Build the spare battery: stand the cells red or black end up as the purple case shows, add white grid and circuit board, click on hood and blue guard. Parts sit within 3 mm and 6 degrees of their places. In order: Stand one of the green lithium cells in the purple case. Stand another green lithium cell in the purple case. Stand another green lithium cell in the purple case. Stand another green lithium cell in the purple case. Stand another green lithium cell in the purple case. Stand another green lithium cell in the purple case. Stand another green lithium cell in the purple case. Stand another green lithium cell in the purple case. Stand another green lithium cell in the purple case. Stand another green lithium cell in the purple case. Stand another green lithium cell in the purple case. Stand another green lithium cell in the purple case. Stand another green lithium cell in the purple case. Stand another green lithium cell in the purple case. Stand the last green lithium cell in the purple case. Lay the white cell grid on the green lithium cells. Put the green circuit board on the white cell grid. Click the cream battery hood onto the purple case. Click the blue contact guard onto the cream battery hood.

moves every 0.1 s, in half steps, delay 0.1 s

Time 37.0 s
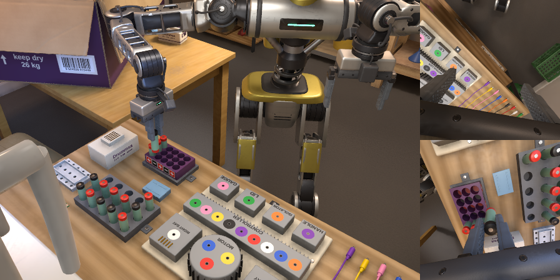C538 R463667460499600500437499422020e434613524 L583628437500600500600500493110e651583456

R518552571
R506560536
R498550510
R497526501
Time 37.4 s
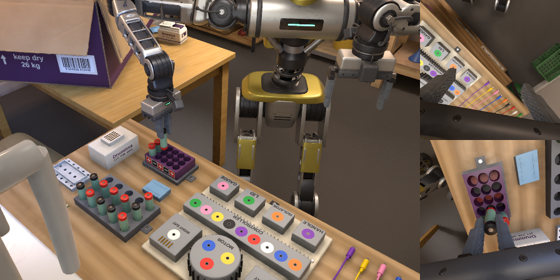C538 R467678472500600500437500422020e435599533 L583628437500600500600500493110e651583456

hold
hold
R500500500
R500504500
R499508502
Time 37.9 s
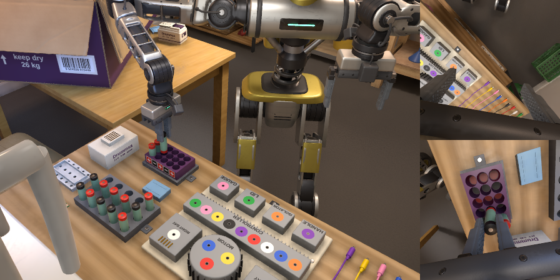C538 R466680472500600500437500422020e434600532 L583628437500600500600500493110e651583456

R497520501
R497534501
R500540500501500498500
R500538500
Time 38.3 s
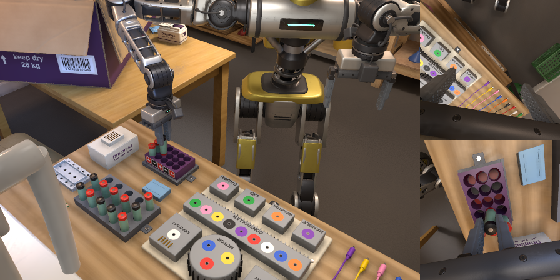C538 R466684472500600500437500422020e434602531 L583628437500600500600500493110e651583456

R500528500
hold
hold
hold
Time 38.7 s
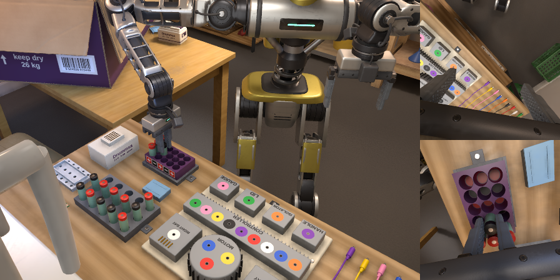C538 R466690472501600500437501422020e434605530 L583628437500600500600500493110e651583456

R500500500500500500510
R500500500500500500508
hold
hold
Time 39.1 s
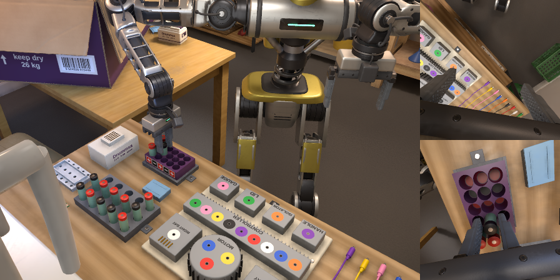C538 R466690472501600500437501422028e434605530 L583628437500600500600500493110e651583456

R498482499
R495452496
R477438483500500500506
R447450459
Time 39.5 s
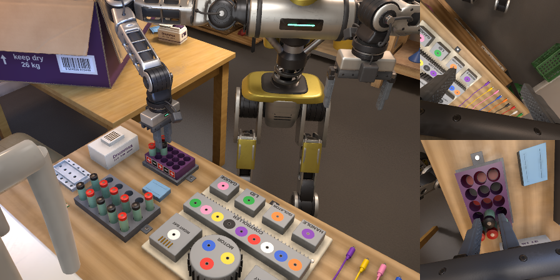C538 R465683472501600500437501422028e434603531 L583628437500600500600500493110e651583456

R424472442
R417492437500500500500
R415500436
R414502434499500502500
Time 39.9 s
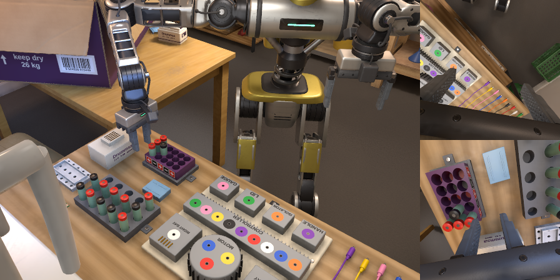C538 R449678460501600500437501422034e434606529 L583628437500600500600500493110e651583456

R412502433
R412504433
R419518438
R427538445
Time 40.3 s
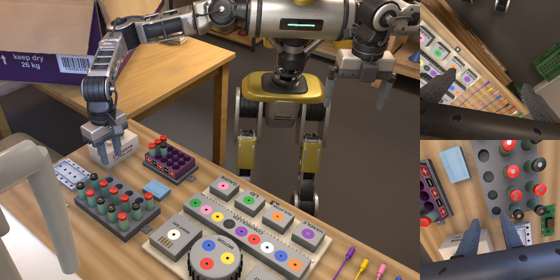C538 R431679446501600500437501422034e436620519 L583628437500600500600500493110e651583456

R446554461
R474560479
R491548495
R498524499
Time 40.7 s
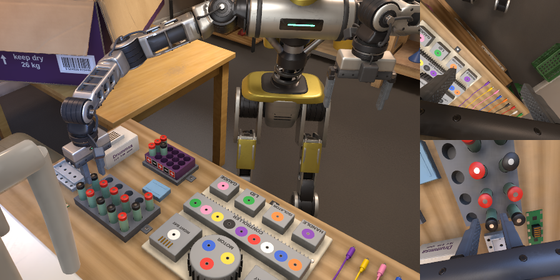C538 R422690439501600500437501422034e440629508 L583628437500600500600500493110e651583456

hold
hold
hold
R500500500499500502481
hold
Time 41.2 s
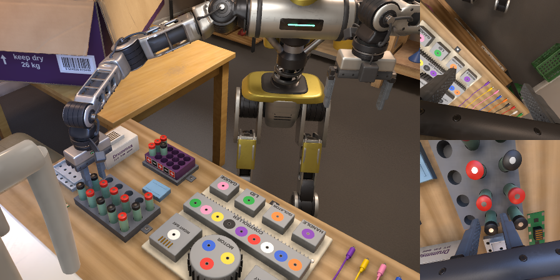C538 R422691439501600500437500422034e440630508 L583628437500600500600500493110e651583456

hold
hold
R500484500500498500500
R500452500500494500494
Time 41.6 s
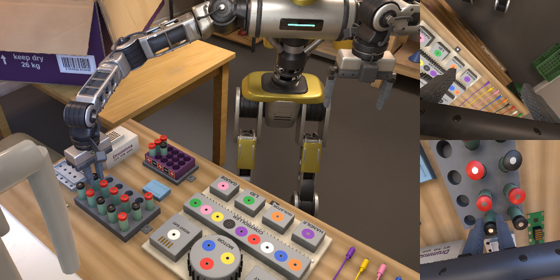C538 R422691439500600500437500422020e440630509 L583628437500600500600500493110e651583456

R502422501500488500500
R507406505500480500500
R523412519500474500500
R546430536501472498500
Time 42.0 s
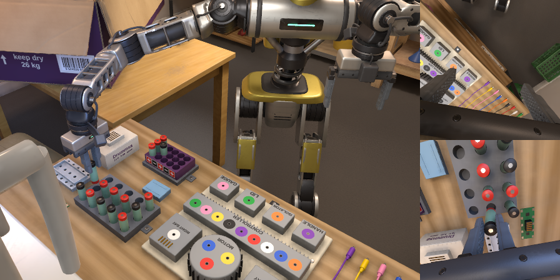C538 R423677439500600500444500417020e438625510 L583628437500600500600500493110e651583456

R566458552501472498500
R576482560500472500500
R583496565502472501500
R584500566503472499500
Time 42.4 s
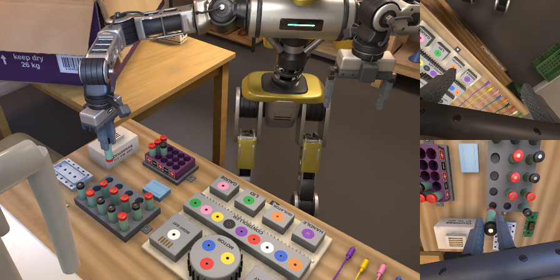C538 R435667449499600499463499407020e435615522 L583628437500600500600500493110e651583456

R584502566501472496500
R584502566501472498500
R584502566501472498500e506452534
R583502565501472498500
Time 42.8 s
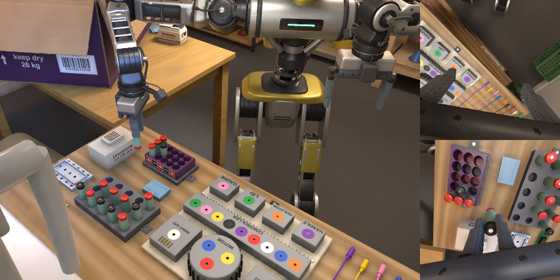C538 R452667463499600500483500401020e434601532 L583628437500600500600500493110e651583456

R576516560501472498500
R565538554501472498500
R544554538501478498500
R517558517501486498500
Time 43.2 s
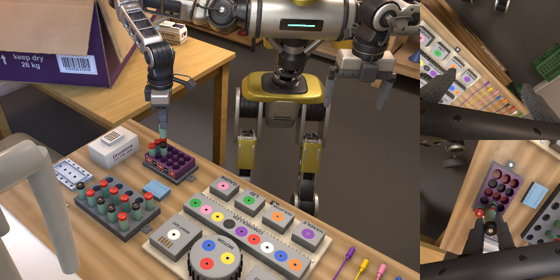C538 R468671476499600500504500400020e436595536 L583628437500600500600500493110e651584456

R503546503
R498522499500498500500
hold
R500500500
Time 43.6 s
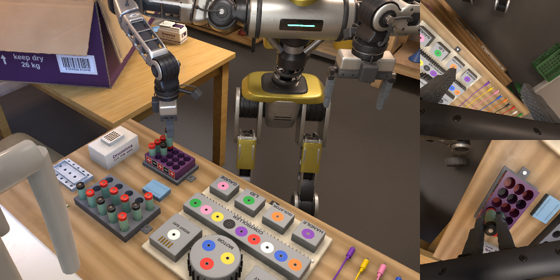C538 R470680478500600501510501401020e435598534 L583628437500600500600500493110e651584456

hold
R498504499
R497508501
R497520501
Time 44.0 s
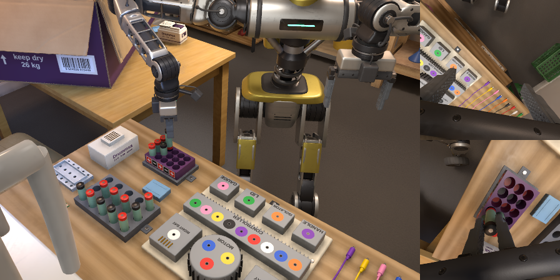C538 R470680478500600500510500401020e435598534 L583628437500600500600500493110e651584456

R498534499
R500540500
R500538500
R500528500
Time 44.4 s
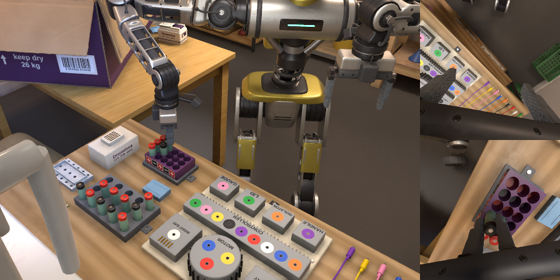C538 R470687478500600501510500401020e434601533 L583628437500600500600500493110e651584456

hold
R500502500
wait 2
R500500500500500500510
R500500500500500500508
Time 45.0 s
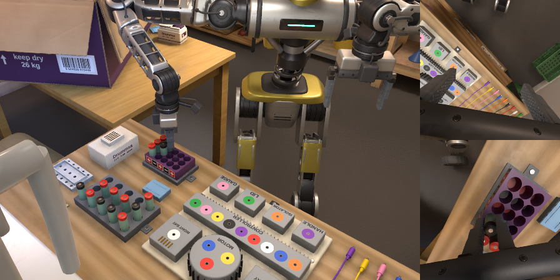C538 R470690478500600500510500401020e434603532 L583628437500600500600500493110e651584456

hold
hold
R501482498500502500500
R500450494500506500500
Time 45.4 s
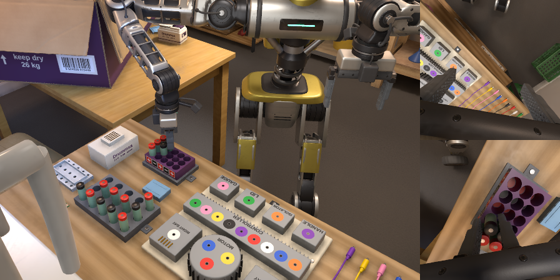C538 R470690478500600500510500401028e434603532 L583628437500600500600500493110e651584456

R493438472500514500506
R483450436500524500500
R477472406500530500500
R475490395500532500500
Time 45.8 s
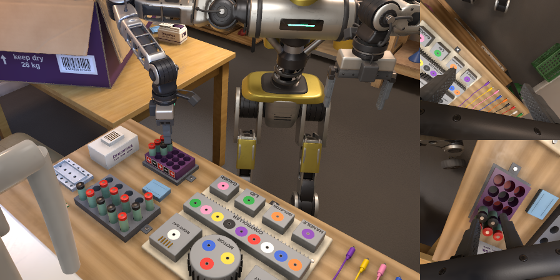C538 R468680472500600500500500400034e434604531 L583628437500600500600500493110e651584456

R475500395500532500500
R475502395500532500500
R475502395499532502500
R474502392499532502500
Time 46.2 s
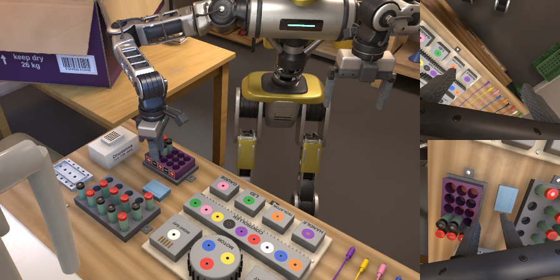C538 R463678449501600501477501403034e437624516 L583628437500600500600500493110e651584456

R474502392499532502500
R474504392499532502500
R476516399499532504500
R477536408497532503500
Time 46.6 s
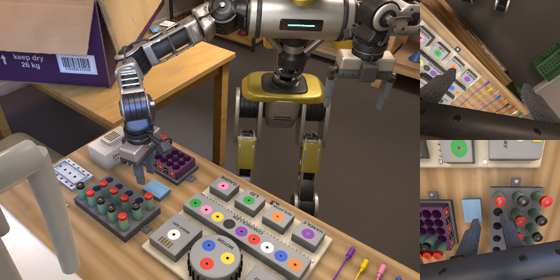C538 R458679427501600501454502411034e446633497 L583628437500600500600500493110e651584456

R482554434497526503500
R489560466499518502500
R495548492
R496524500
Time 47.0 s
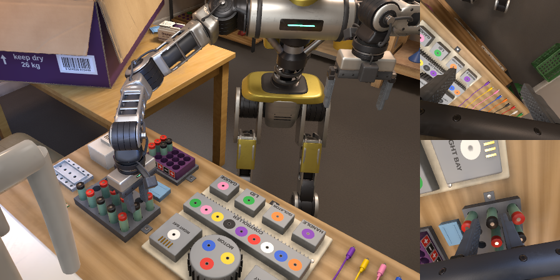C538 R455688413501600501438501421034e455636484 L583628437500600500600500493110e651584456

R498506499497500501500
hold
hold
R500502500500500500481
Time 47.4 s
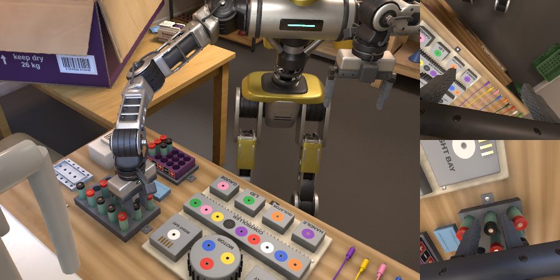C538 R455691413500600500437500422034e455637485 L583628437500600500600500493110e651584456

hold
hold
R500500500
R500482500500502500500
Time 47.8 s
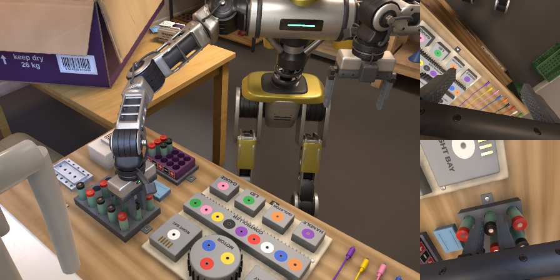C538 R455691412500600500437500422020e455637485 L583628437500600500600500493110e651584456

R500452500500506500494
R500420504500514500500
R500402511500524500500
R503410531500530500500
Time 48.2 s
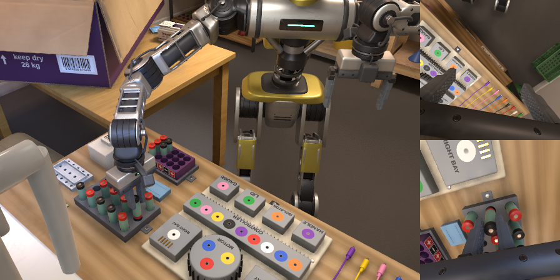C538 R455682413500600500434500425020e454634485 L583628437500600500600500493110e651584456

R509432563500532500500
R510460589500532500500e449482575
R511484602503534499500e448478589
R514498606503534499500e452472593
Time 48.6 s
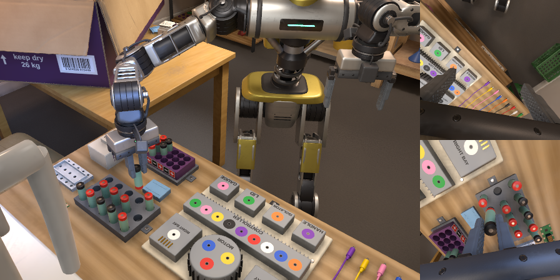C538 R456667424500600499418499442020e446629494 L583628437500600500600500493110e651584456

R516502606503532499500
R515502608501532498500
R515504608501532498500
R514516601501532498500
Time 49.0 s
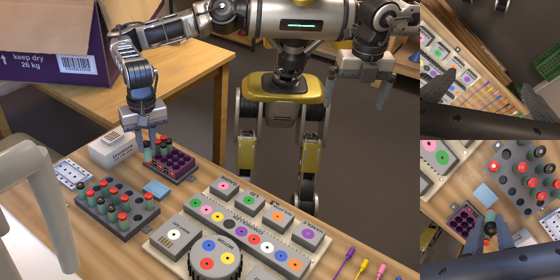C538 R459667447500600500407499464020e436621515 L583628437500600500600500493110e651584456

R513536592501532498500
R509552567501528498500
R504560536501518498500
R500548511502508501500
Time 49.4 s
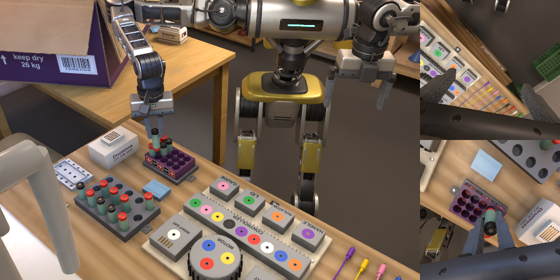C538 R461673466500600500401500485020e434604531 L583628437500600500600500493110e651584456

R497524501
hold
hold
hold
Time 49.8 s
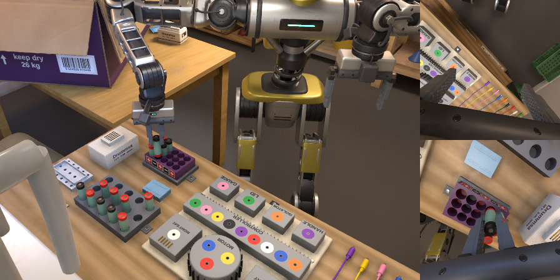C538 R461680467500600500401500489020e434605530 L583628437500600500600500493110e651584456

R502506501498500499500
R501514503497500501500
R501528503
R500540500
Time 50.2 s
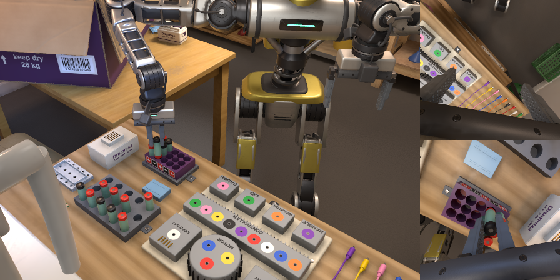C538 R461682467499600499401499489020e434604531 L583628437500600500600500493110e651584456

R500542500
R500534500
R500520500
hold
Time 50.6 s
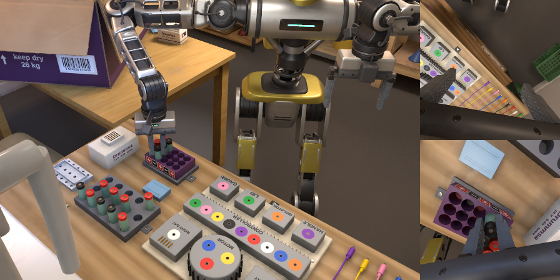C538 R461690467499600499401499489020e434608529 L583628437500600500600500493110e651584456

hold
hold
R500500500500500500510
R500500500500500500508
hold
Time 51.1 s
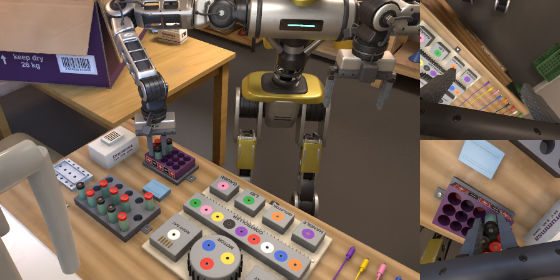C538 R461690467499600499401499489030e434609529 L583628437500600500600500493110e651584456

hold
R501484498500498500500
R500452496500494500500
R499438478500484500506
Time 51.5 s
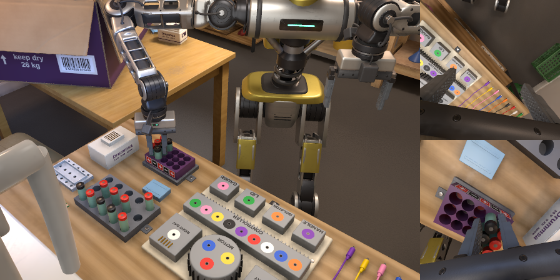C538 R462688467499600499401499488028e434608529 L583628437500600500600500493110e651584456

R500450449500472500500
R501472422501464498500
R499488410501462498500
R500498408500462500500
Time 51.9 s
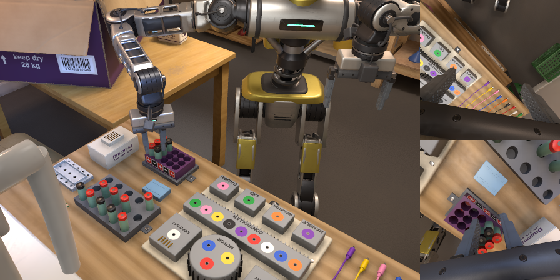C538 R462678455500600499405500467034e434615524 L583628437500600500600500493110e651584456

R500502408499462502500
R500504408499462502500
R500504408500462500500
R500516415500462500500
